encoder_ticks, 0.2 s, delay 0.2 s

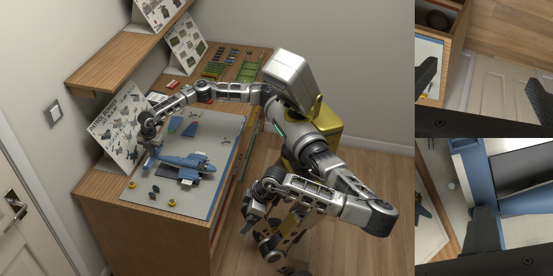R joints 89 33 -99 53 -85 82 145, 588 -288 91, 1 0 -100, -82 57 -1, 0. L joints -8 107 29 128 111 -76 14, 359 282 272, 29 -17 -94, 50 86 0, 110. Torso joints 388. Base. Camera 651 894 1228, -20 -71 -67, -95 30 -3
3064,2419,926,2647,1079,2984,3693,0,1956,3266,2376,3500,3310,1186,2212,110,388,0,0,2048

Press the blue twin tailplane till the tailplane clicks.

3046,2409,924,2626,1078,2971,3683,0,1948,3275,2378,3495,3314,1192,2211,110,387,0,0,2048
